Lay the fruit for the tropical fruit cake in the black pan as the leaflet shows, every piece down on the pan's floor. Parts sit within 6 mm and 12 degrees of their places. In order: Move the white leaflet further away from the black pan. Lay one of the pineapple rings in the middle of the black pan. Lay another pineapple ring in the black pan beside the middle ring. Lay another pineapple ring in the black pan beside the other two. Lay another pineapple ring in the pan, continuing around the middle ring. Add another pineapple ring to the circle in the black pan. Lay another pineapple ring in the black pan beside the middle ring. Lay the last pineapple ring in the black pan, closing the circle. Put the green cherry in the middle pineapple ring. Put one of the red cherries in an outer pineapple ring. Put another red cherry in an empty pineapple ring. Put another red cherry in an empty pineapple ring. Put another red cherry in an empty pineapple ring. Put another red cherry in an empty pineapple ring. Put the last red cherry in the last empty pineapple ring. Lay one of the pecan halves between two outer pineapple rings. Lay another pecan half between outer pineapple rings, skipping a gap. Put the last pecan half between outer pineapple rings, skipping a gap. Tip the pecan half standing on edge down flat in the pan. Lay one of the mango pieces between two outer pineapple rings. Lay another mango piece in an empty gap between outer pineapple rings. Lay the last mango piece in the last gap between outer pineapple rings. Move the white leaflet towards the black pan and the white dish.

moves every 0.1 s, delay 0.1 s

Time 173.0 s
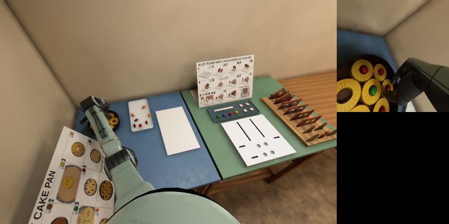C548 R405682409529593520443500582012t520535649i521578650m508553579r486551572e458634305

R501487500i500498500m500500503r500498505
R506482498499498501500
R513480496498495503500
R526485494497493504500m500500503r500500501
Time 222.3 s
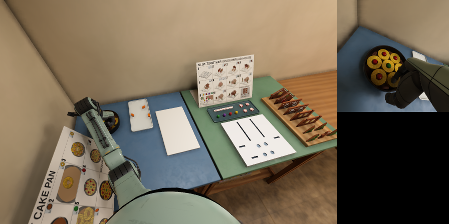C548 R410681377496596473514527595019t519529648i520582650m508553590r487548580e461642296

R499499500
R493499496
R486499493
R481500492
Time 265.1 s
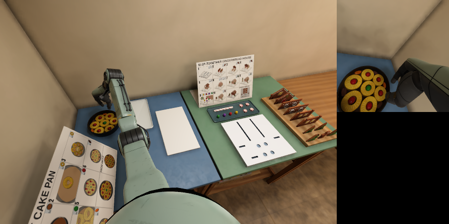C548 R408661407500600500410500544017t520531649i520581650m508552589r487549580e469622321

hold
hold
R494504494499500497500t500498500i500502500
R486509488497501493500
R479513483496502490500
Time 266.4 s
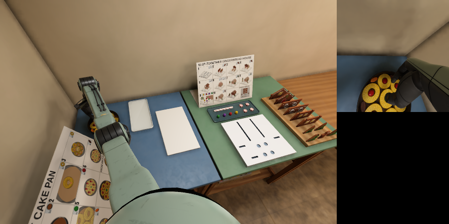C548 R393674394525596486416528546019t519529649i520583650m508552589r487549580e453612319

hold
hold
R500506500
R500511500
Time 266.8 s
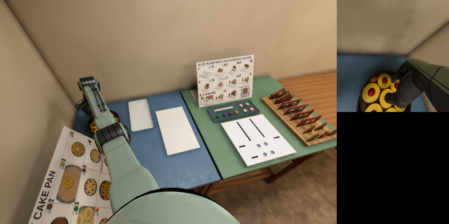C548 R393674394524596487416528546019t519529649i520583650m508552589r487549580e453613319

R501512500
R500511500
R500510500
R500507499
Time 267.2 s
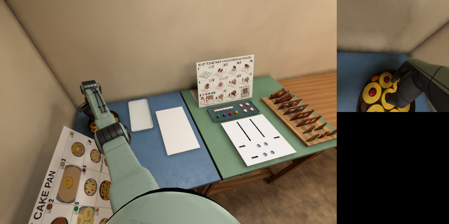C548 R394679394524596486416528546019t519529649i520583650m508552589r487549580e453613319

R500504497
R499501495
R499500494i499500500
R499500495
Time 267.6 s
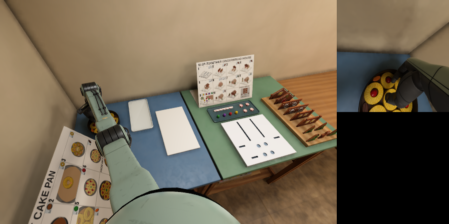C548 R393681392524596487416528546019t519529649i520583650m508552589r487549580e453615318

R499500496
R499500497
hold
R500499499
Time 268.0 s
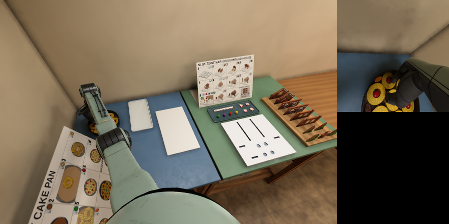C548 R393681391524596487416528546019t519529649i520583650m508552589r487549580e453617316

R501494501
R503488503
R515483506
R525483509
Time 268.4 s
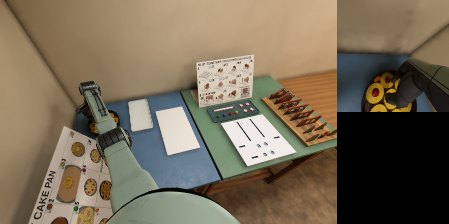C548 R393678391524596487416528546019t519529649i520583650m508552589r487549580e454617317

R519490506
hold
hold
hold
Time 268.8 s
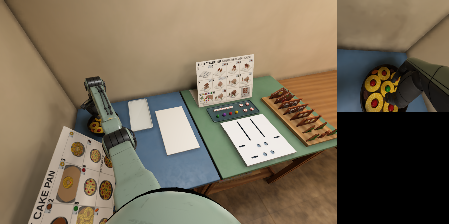C548 R400674393524596487416527546019t519529649i520583650m508552589r487549580e457619317

hold
hold
hold
hold
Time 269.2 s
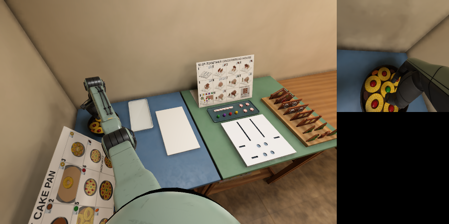C548 R400674393524596487416528546019t519529649i520583650m508552589r487549580e457619318

R500498500
R500494500e500494500
R500488500e500487500
R500482500e500482500
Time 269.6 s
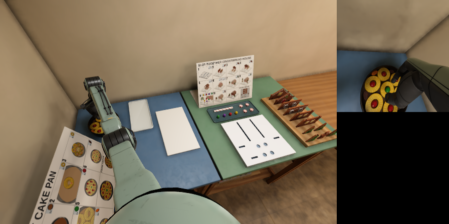C548 R400673393524596487416528546019t519529649i520583650m508552589r487549580e457619317

R500477500e500480500
R500474500e500480500
R501479500e500481500
R501482500e500481500
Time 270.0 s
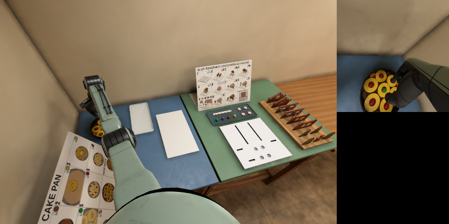C548 R400671394524596487416528546019t519529649i520583650m508552589r487549580e457618318

R500481500e500481500
R500481500e500481500
R500481499e500481500
R500481500e500481500
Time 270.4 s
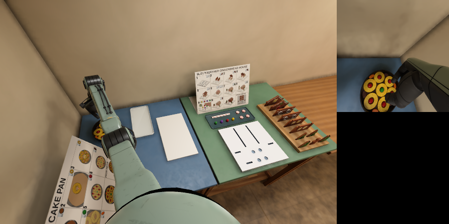C548 R400672393524596487416528546019t519529649i520583650m508552589r487549580e457619318

R500482500e500482500
R500483500e500482500
R500483500e500482500
R500483500e500482500
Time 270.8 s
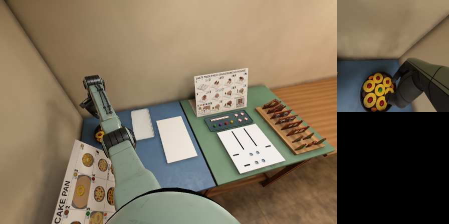C548 R400672393524596487416528546019t519529649i520583650m508552589r487549580e457619318

R501482500e500482500
R501481500e500482500
R500482500e500482500
R500485500e500483499
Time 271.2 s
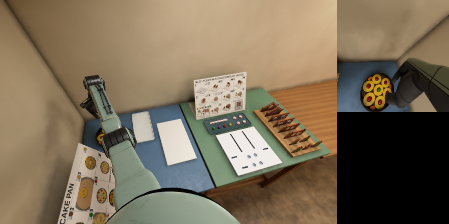C548 R400672394524596487416528546019t519529649i520583650m508552589r487549580e457619318

R500491500e500485499
hold
hold
hold
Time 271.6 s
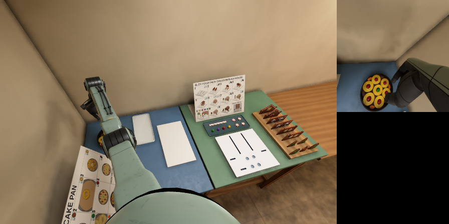C548 R400674394524596487416528546019t519529649i520583650m508552589r487549580e457618318

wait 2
Ri500501500
Rt500493502i500510502m500500508r500499503
Rt500478502i502523502m498512535r499499522
Rt500470501i504534500m496545555r497525555
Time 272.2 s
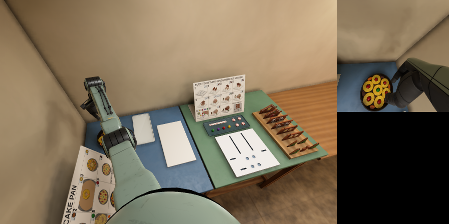C548 R400673394524596487416528546022t519527649i520586651m508552592r487548581e457618318

Rt501471498i505526498m495569546r497556560
Rt500478496i506518497m499559522r498570538
Rt500488497m501526503r500552510
Rm502510500r501523499
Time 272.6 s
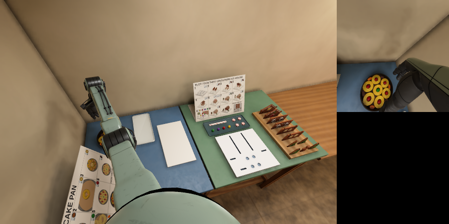C548 R400673394524596487416528546098t520496650i524619651m503607649r484586644e457618318

Rr500510498
R503498499501499500500t500506501i500496501m500497500r500501499
R512494497503498499500t500510501i500492501m500491500r500495499
R522489495504497499500t500512501i500490501m500489500r500491500
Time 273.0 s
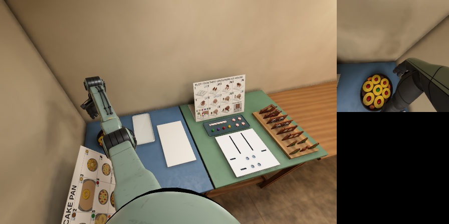C548 R401673393524596487415527546115t520489648i528624649m505624650r484624646e458619317

R529485493505496499500t500511500i500490500m500490500r500490500
R533483492506495498500t500510500i500490500m500490500r500490500
R537481492507494497500t500510500i500490500m500489500r500490500
R540479491508494497500t500510500i500490500m500489500r500490500
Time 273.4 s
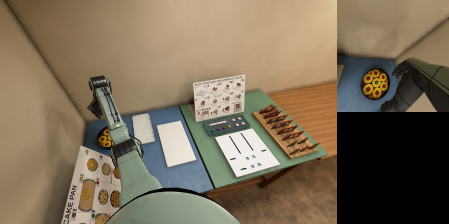C548 R412667391526597497413525543087t520504649i527610650m505610650r484611646e464630312

R542479491508494497500t500510500i500490500m500490500r500489500
R543479491507494497500t500503500i500497500m500495500r500495500
R543478491507494498500t500502500i500497500m500497500r500495500
R543478491508494498500
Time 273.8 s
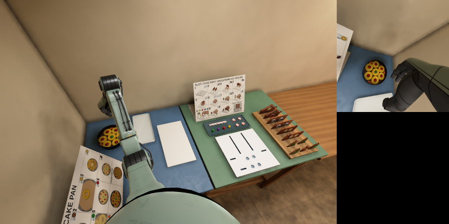C548 R431657388528595513410522538064t520515649i527598650m505597650r484599645e473640306

R544478491508494497500t500502500
R544478491508494497500t500501500i500499500
R542479491508495498500t500501500i500498500m500499500
R540480492508495498500t500503499i500497499m500498499
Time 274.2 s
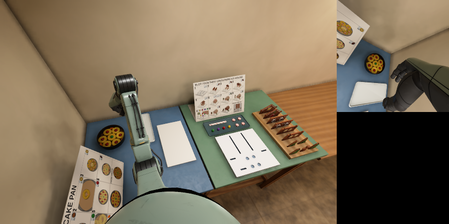C548 R450647384528591529407519532062t520516649i527597650m505596650r484597646e482646303

R535483493506495498500t500501500i500499500m500500499
R528486495505497499500
R517492497503498499500i500501500m500501500
hold
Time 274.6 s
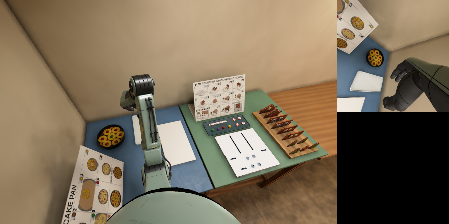C548 R465639381527587541405517527059t520517649i527595650m505596649r484597646e489648301

hold
hold
hold
B496500504
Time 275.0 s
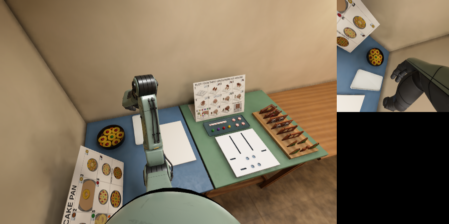C548 R466639381527587542405517526060t520517649i527595650m505596649r484597646e490648301

B487500511
B476500521
B467499530
R498497494 B459499538
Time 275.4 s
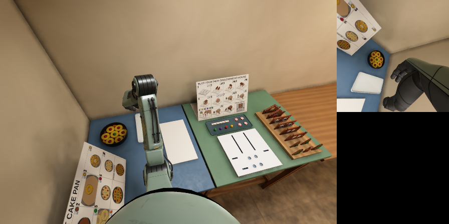C548 R466639380527587541405517526060t520517649i527595650m505596649r484597646e489648297

R498498496 B451498543
B446498548
B444497549
B443497550
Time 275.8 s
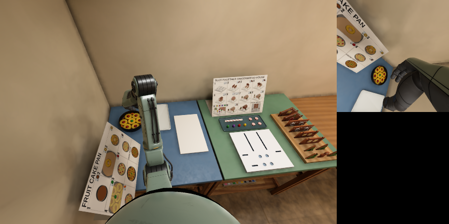C548 R466639381528587541405517527060t520517649i527596650m505596649r484597646e490648301

B444497548
B448498545
B453498541
B460498536
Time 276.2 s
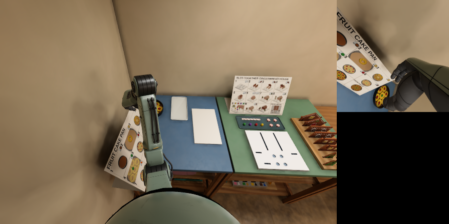C548 R466638381528587542405518527060t520517649i527596650m505596649r484597646e490648302

B469499527
B479499517
R502502504 B489500509
hold
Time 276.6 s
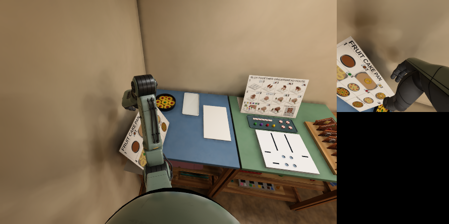C548 R466638381528586542405518527060t520517649i527596650m505596649r484597646e490648302

R502501503
hold
hold
R499499498
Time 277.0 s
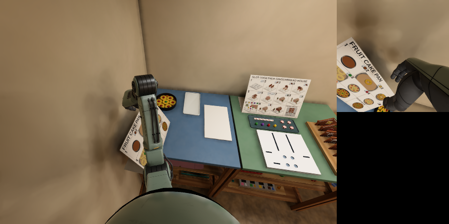C548 R466639381528587541405517527060t520517649i527596650m505596649r484597646e490648300

hold
hold
hold
hold
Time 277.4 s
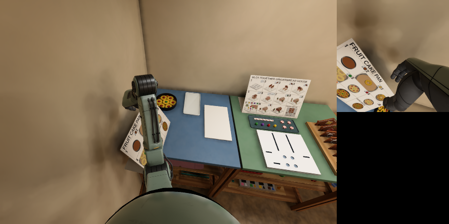C548 R466639381528587542405517527060t520517649i527596650m505596649r484597646e490648301

R499500500
R493504501
R487509503
R482513506500499500500
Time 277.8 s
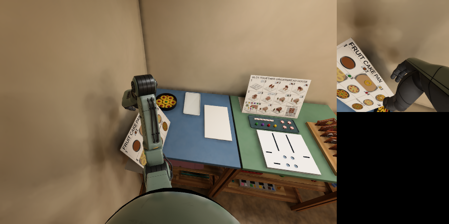C548 R465639381527587541405517527060t520517649i527596650m505596649r484597646e489648301

R479515507
R484515505
R491514502
R497508500
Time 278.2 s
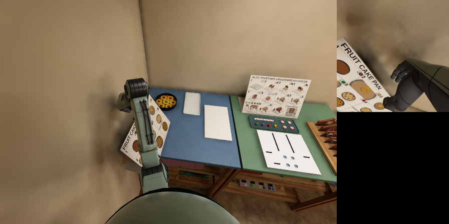C548 R457646384527587541405518526060t520517649i527596650m505596649r484597646e486649298

hold
hold
hold
hold
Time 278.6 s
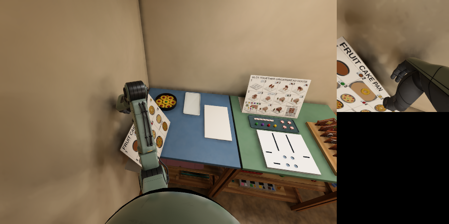C548 R456648384527587542405517526060t520517649i527596650m505596649r484597646e486650297

R501508501t500504500i500497500m500497501r500497500
R503518502t500507500i500493500m500494501r500493500
R504526502t500510500i500490500m500491500r500490500
R504531503500499500500t500504500i500495500m500494500r500495500
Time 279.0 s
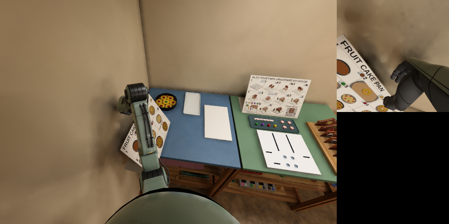C548 R457652384527587541405518526053t520520649i527592650m505593650r484593646e487652295

R504532503t500504500i500495500m500494500r500495500
R504529502t500503500m500496500r500496500
R503523501t499500500i500499500m500499500
R502516501t500504499i500498499m500498499
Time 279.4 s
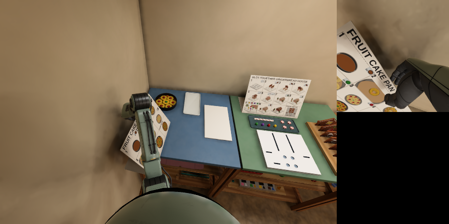C548 R459665386527587541405518525039t520526649i527585650m505585650r484585646e490655289

R501508501t500502500i500499500m500499500
Rt500503500m500499500
Rt500503500i500499500m500499500
Rt499500500i500499500m499500500
